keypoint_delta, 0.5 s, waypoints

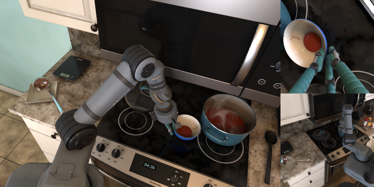R 191 918 609, 30 95 5, -31 14 -94, 17. Base. Camera 971, 2 73 68, 100 -3 0

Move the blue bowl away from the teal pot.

R497489500494503484505498516
